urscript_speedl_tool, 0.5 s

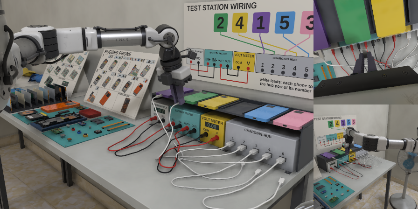R 73 262 976, 21 96 19, 69 0 -72, 11. Camera 407, 0 27 96, 100 1 0

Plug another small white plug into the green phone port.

speedl(in_tool([0.025, -0.018, 0.015, 0.00, 0.00, 0.00]), a=5)
rq_move(255)
